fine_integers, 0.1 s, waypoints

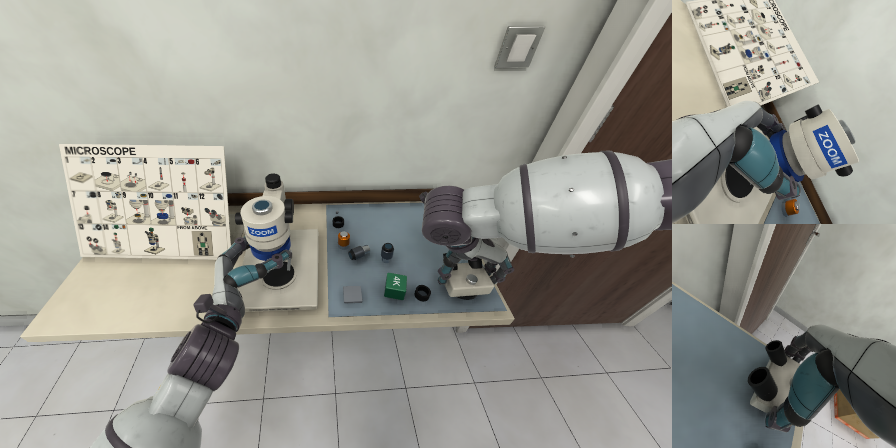R 634 -338 792, 1 -1 -100, 3 -100 1, 94, tips 22 2 153, 33 116 155, 9 116 154. L 679 123 868, 70 -72 -2, -71 -69 17, 86, tips 20 -11 156, 34 -114 157, 9 -121 155. Base. Head -3 43. Camera 233 -5 1350, 73 -4 -68, -5 -100 0
63382,-33789,79206,31346,523,111,9354,2169,239,15327,3333,11622,15464,872,11644,15443,67937,12304,86822,17768,-5816,16264,8567,1998,-1147,15582,3372,-11408,15684,893,-12101,15455,0,0,0,-515,7474

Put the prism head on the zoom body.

63363,-33797,82803,31384,699,158,7930,2347,4007,15089,3248,9764,15546,817,9800,15312,67932,12394,86803,17892,-5730,16331,7072,2152,-2026,15645,3267,-10532,15771,897,-12034,15469,-6,6,-1,-465,7471
